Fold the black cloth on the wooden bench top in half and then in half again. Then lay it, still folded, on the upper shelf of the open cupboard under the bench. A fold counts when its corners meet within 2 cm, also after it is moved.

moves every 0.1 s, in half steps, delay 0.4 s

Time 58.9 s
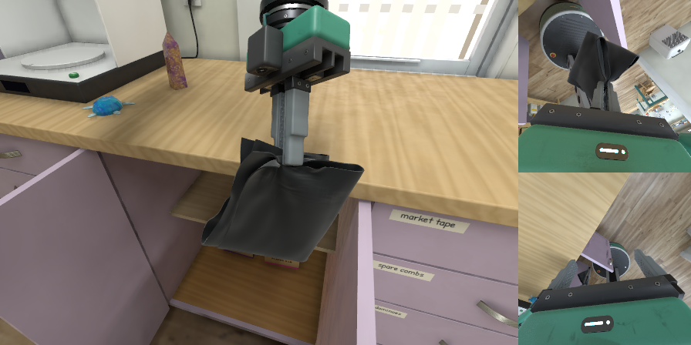C538 R592478298500600499547499412110e582444208 L505538304495580441557453432005e433481391

hold
L500514487496498495500
L502532476491496489500
L503554465485492481500
L504568459482486476500
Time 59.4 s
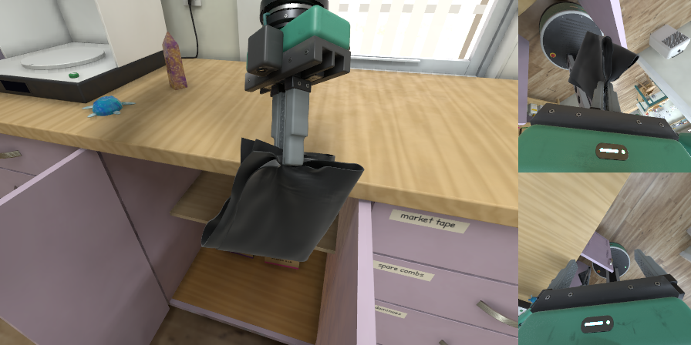C538 R592478298500600499547499412110e582444208 L505538304495580441557453432005e433481391

L501574459482482476500
L499572463483478475500e475536494
L498564471484474477500
L497558480488470479500
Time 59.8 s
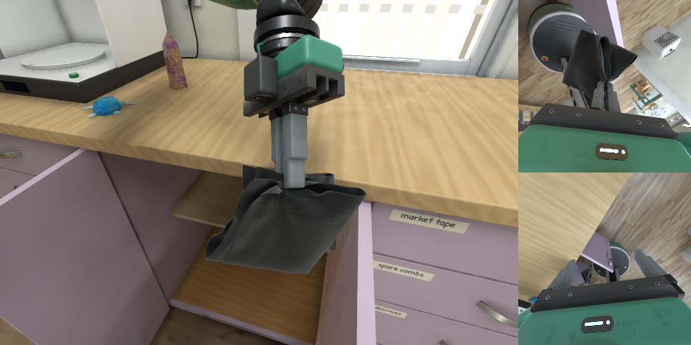C538 R592478298500600499547499412110e582444208 L506547299505575434554442439005e430488390

L495552486491468482500
L493546491492466483500
L492534493494470489500
L492522496495478491500
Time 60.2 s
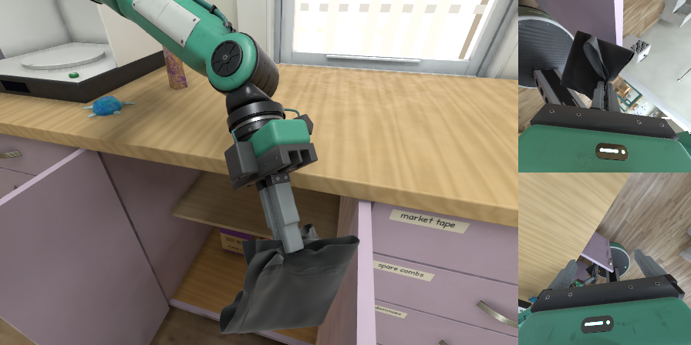C538 R592478298500600499547499412110e582444208 L506563292529564429552427456005e424495389

L493520498498480491500
L493520501499480493500
L493516501499480496500
L494514502499480496500
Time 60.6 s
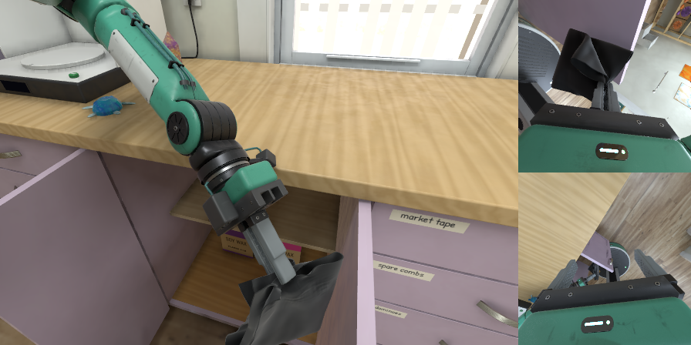C538 R592478298500600499547499412110e582444208 L504572290551556434552419472005e415503386

L494514502498480494500
L492514503499480493500
L491514505501478494500e440540453
L491514507499476496500
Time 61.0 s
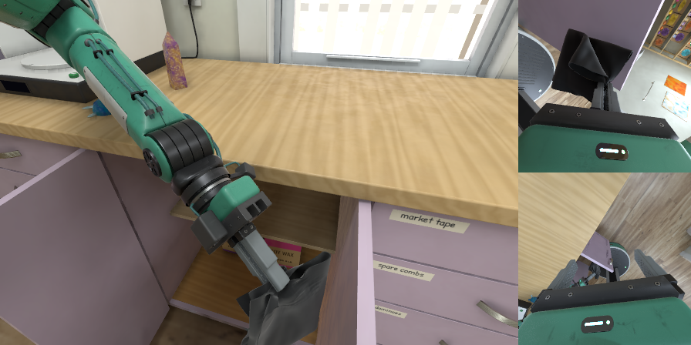C538 R592478298500600499547499412110e582444208 L503576291562552442552417480005e402513379

L490512510499472496500
L489514511501468494500
L487514513502466496500
L487512515500464497500
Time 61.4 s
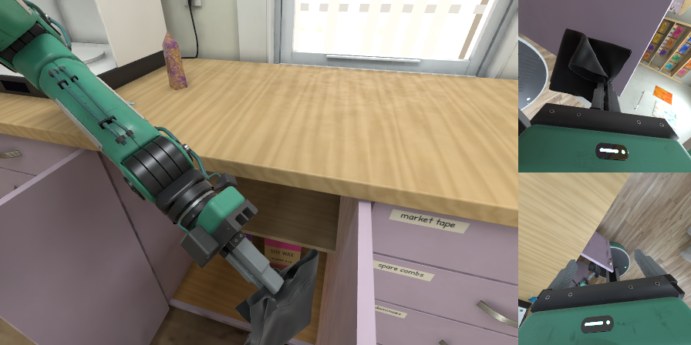C538 R592478298500600499547499412110e582444208 L501579292573549452550414489005e389521369

L488512520500462497500
L486510521500462497500
L484508522500462497500e444528366
L486506524502462499500e456522365
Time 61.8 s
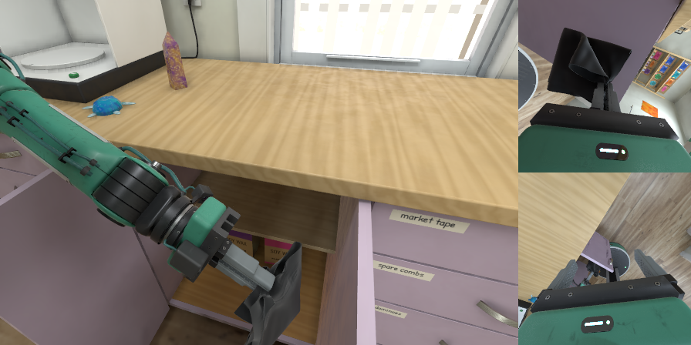C538 R592478298500600499547499412110e582444208 L499582295583547470549413501005e371531347

L486506524502462499500
L486504524500462500500
L484502525500462500500
L484500525500464500500
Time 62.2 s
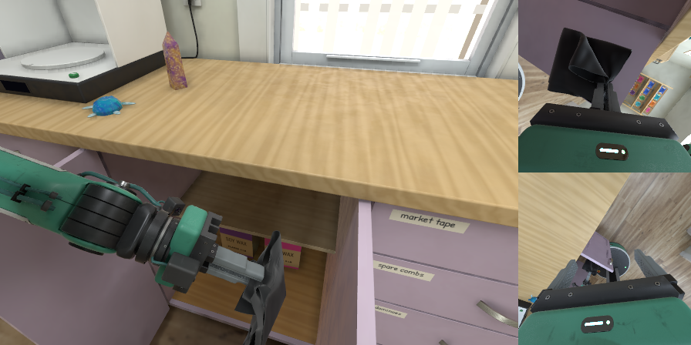C538 R592478298500600499547499412110e582444208 L496585300589545495545412514005e358537319

L486502521500468500500
L489500516500476500500
L493498511500484500500
hold
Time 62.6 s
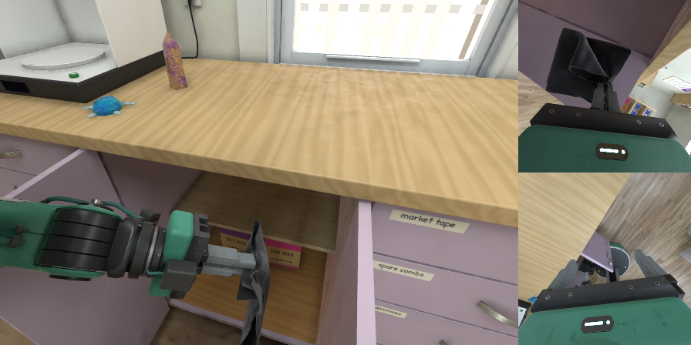C538 R592478298500600499547499412110e582444209 L493586306587545520540412526005e355539287

hold
hold
hold
L500500500
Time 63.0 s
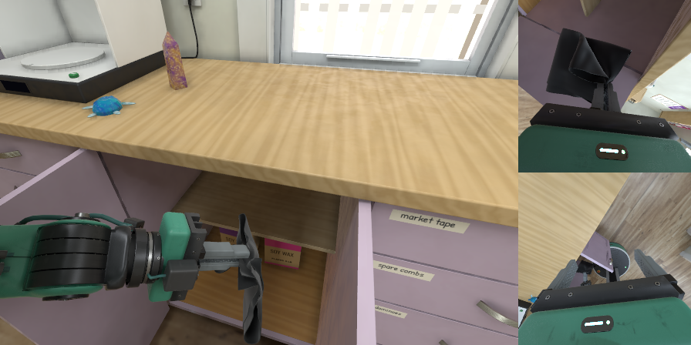C538 R592478298500600499547499412110e582444209 L491586309583545533535412532005e357539273

hold
hold
hold
hold
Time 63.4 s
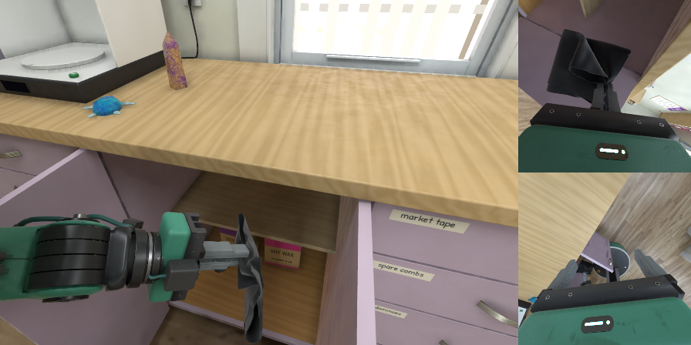C538 R592478298500600499547499412110e582444209 L491586309583545533535412532005e357539273

hold
R499506498e500508500 L499506498e497510512
R499518498e500520500 L499518498e497522512
R499530498e500534500 L499530498e499534506
R499540498e502542499 L499540498e502542499
R498550497e503548498 L499550498e503546498
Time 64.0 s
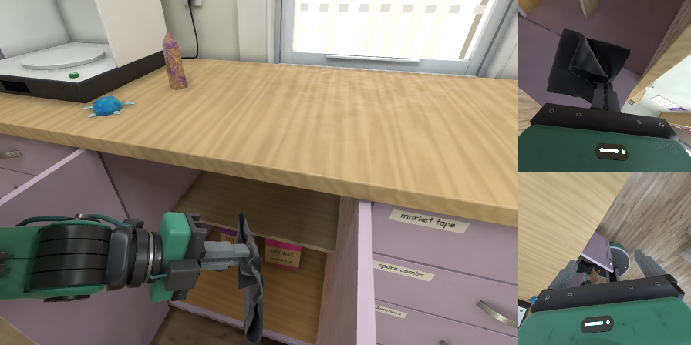C538 R592478298500600500547499412110e582445209 L491587309583545533535412532005e357540274

R498550497e502548499 L499550498e503546498
R499542498e500544500 L499542498e503544500
R499538498e500542500 L499538498e501542502
R498536497e500542500 L499538498e501542502
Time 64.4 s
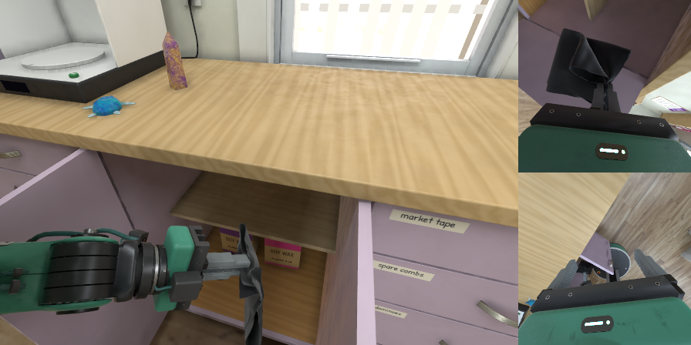C538 R592488298500600500547499412110e582453208 L491596309583545533535412532005e357548274

R498538497e500542500 L500538500e500542503
R499538498e500542500 L500538500e500542503
R499538498e500540500 L499536498e500540503
R499536498e500540500 L499538498e501540502
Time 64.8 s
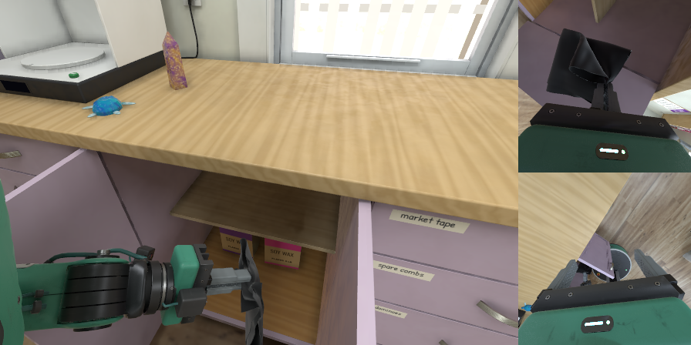C538 R592497298500600500547499412110e582463208 L491605309583545533535412532005e357557274

R499534498e500538500 L499534498e500540503
R499536498e498540501 L499536498e500542503
R499534498e498540501 L499536498e500542503
R499528498e498538501 L499528498e498540507
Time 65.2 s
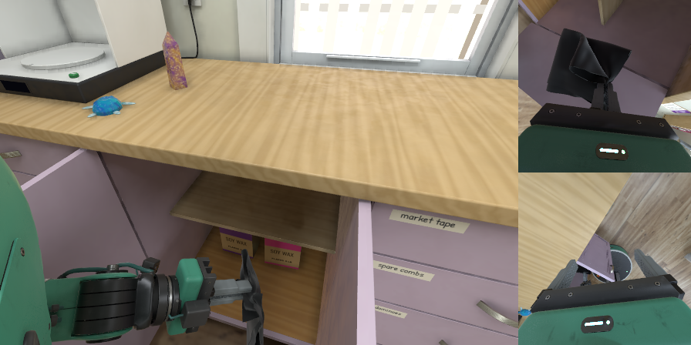C538 R592506298500600499547499412110e583471208 L491614309583545533535412532005e357565274

R499514498e498524501 L499514498e498526507
R496504498 Le500512503
hold
hold
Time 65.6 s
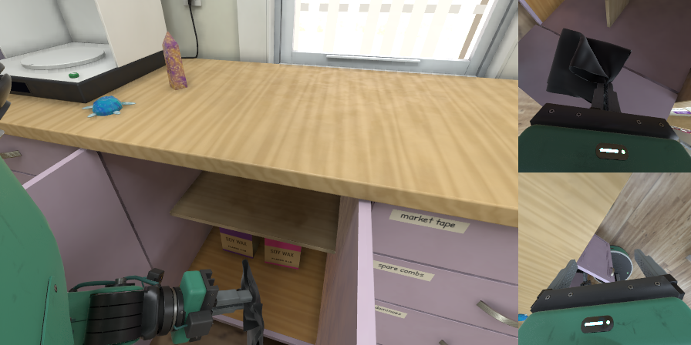C538 R592513298500600499547499412110e582480208 L491621309583545533535412532005e357574275

hold
L500500500
hold
hold
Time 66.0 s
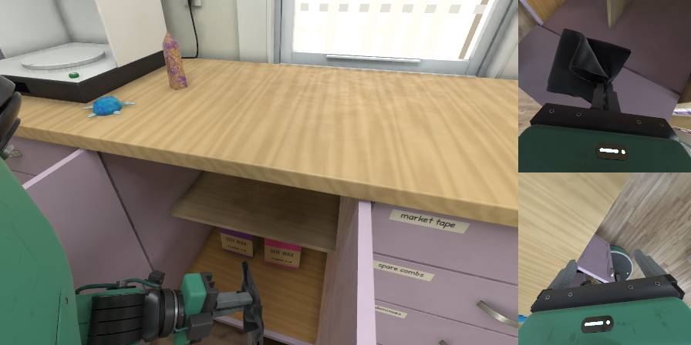C538 R592514298500600499547499412110e582481209 L491622309583545533535412532005e356575275

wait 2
L500506510498494501500
L501512524498486504500
L504518538498478507500
L505524549499474508500
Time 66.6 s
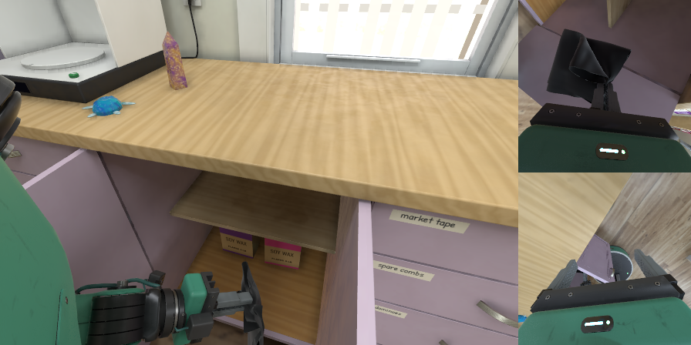C538 R592514298500600499547499412110e582481209 L491622309583545533535412532005e356575275

L507528558497470510500
L507528561496468511500
R499498498 L505528562496468511500
L505528562496470511500e567546481
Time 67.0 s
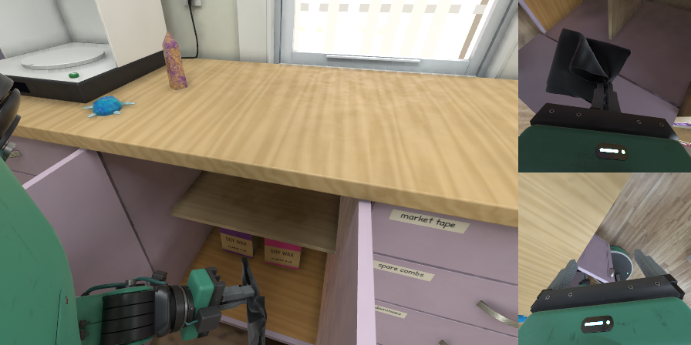C538 R592514298500600499547499412110e582481209 L492626317575550544534414539005e363581269

L506530564494468512500e572548492
L506528564494468512500
L508528562493470511500
L507526561493474511500
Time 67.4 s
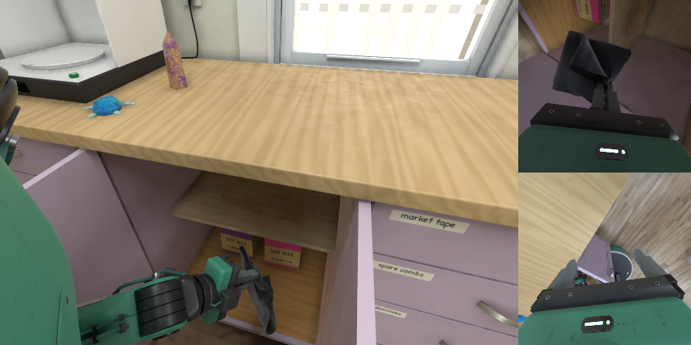C538 R592514298500600499547499412110e582481209 L494633331559557558531418549005e376591262

L505520549493478508500
L504512535495484506500e545524516
L501504517e521514514
L499500506498498501500e508506507
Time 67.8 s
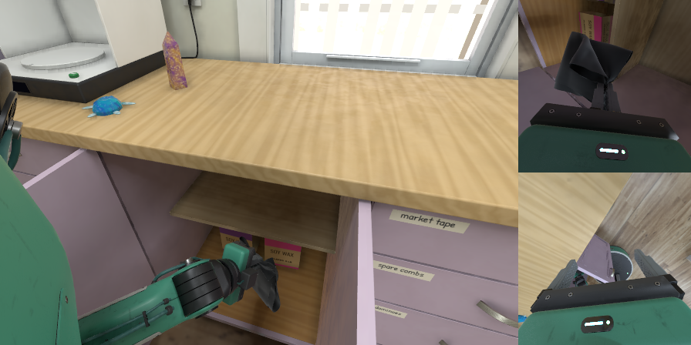C538 R592514298500600499547499412110e582481209 L496639345540564565526423559005e393600262

hold
hold
hold
hold
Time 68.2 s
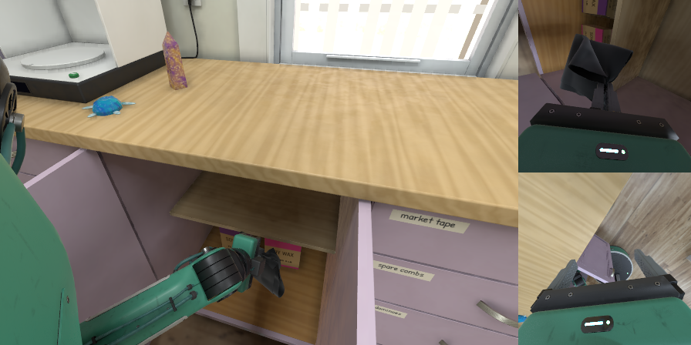C538 R592514298500600499547499412110e582481208 L496641349534567566523426563005e399603264

hold
hold
hold
hold
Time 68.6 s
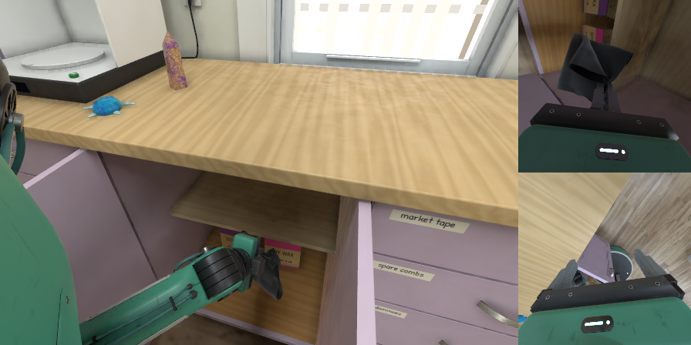C538 R592514298500600499547499412110e582481208 L496641349534567566523426563005e399603264

hold
hold
hold
hold
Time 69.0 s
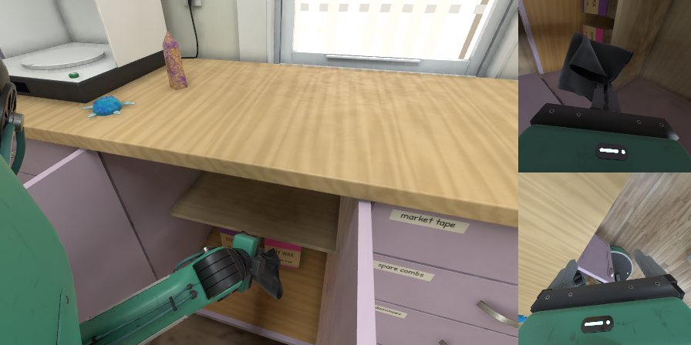C538 R592514298500600499547499412110e582481208 L496641349534567566523426563005e399603264

hold
hold
hold
hold
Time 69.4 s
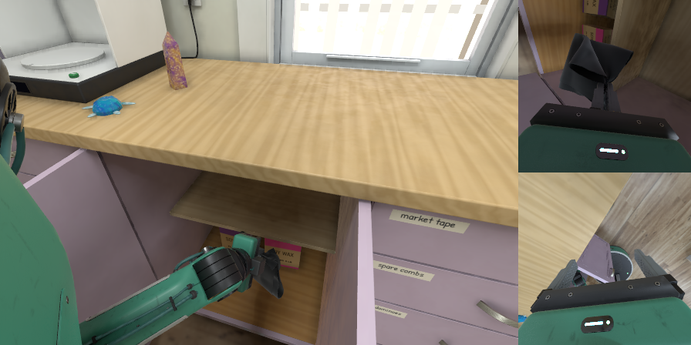C538 R592514298500600499547499412110e582481208 L496641349534567566523426563005e399603264

hold
hold
hold
hold
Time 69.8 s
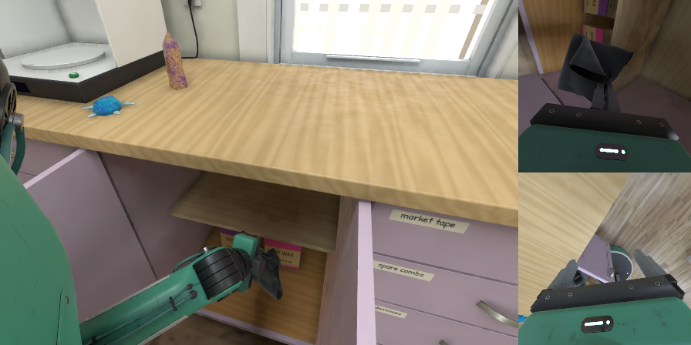C538 R592514298500600499547499412110e582481208 L496641349534567566523426563005e399603264

hold
hold
hold
L501504514498494501500
L502512532495488504500
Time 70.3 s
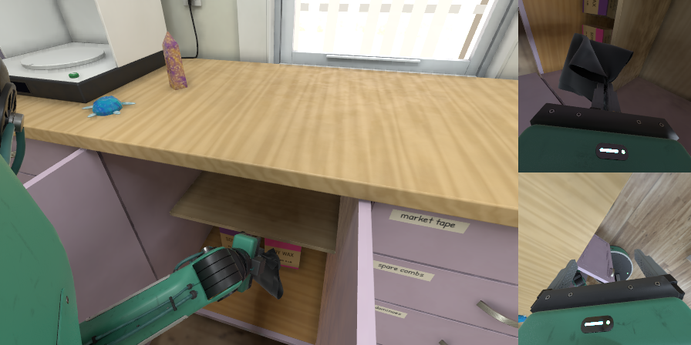C538 R592514298500600499547499412110e582481208 L496641349534567566523426563005e399603264

L506518551491482507500
L509522564486480511500e572532548
L511522570483480511500e576530562
L512520574482482509500e574526569
L512514574478488507500e567520577
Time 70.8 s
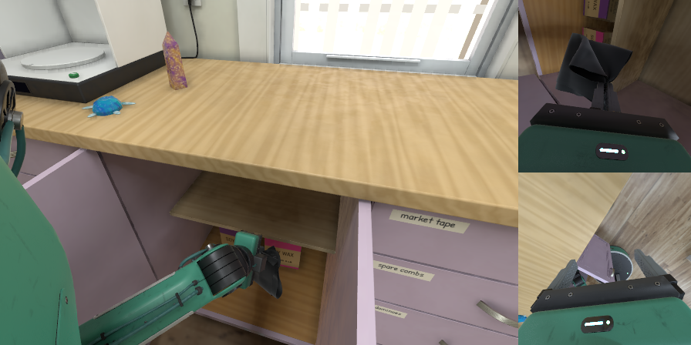C538 R592514298500600499547499412110e582481208 L497643354528569566521428566005e406607267

L512510571475496507500e559514586
L513506569475500507500e554508590
L513506569474500505500e553502588
L513506569475500504500e552498586
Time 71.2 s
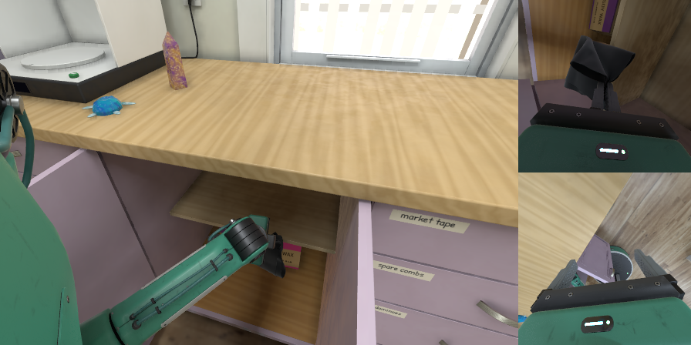C538 R592514298500600499547499412110e582481208 L500648370513579560516439577005e421612281

L514506567478500504500e549492583
L512506564480500503500
L511504563481500502500
L511506560482500503500
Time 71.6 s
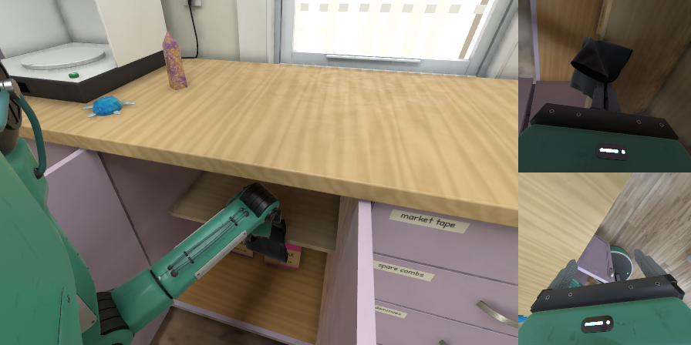C538 R592514298500600499547499412110e582480208 L503650385509590543518456588005e432613300

L513508559485500504500
L511510557487500503500
L509510554488500501500
L509510551491500502500
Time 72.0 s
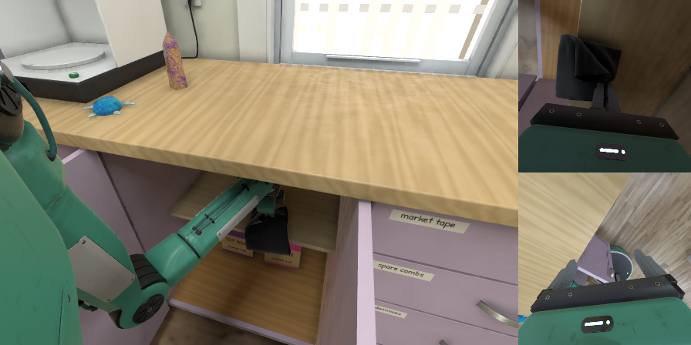C538 R592514298500600499547499412110e582480208 L505652400506596529519471594005e442610316

L510512545494500502500
L509512541496500501500
L508512539497500500500
L507512535
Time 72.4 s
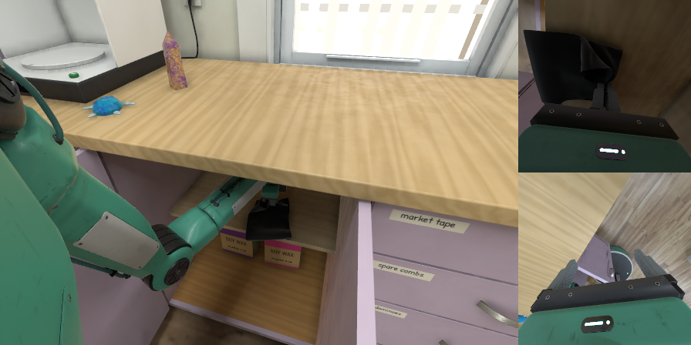C538 R592514298500600499547499412110e582480208 L508655412504598519519481596005e450604329

L506512531
L504508522500500500500
L502504516
hold
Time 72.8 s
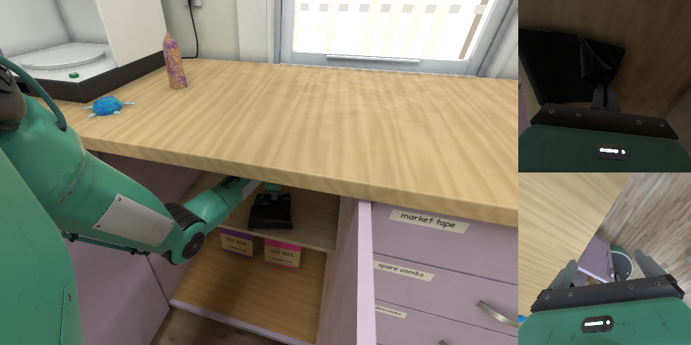C538 R592514298500600499547499412110e582480208 L510659422503599515519484597005e455599337

hold
hold
hold
L502498499500500500527
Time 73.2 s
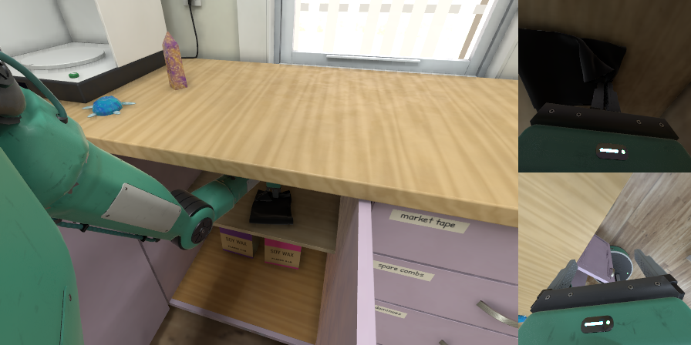C538 R592514298500600499547499412110e582480208 L511661426503599515519485597005e457597341

hold
L499496498
hold
L499496498
L500488497
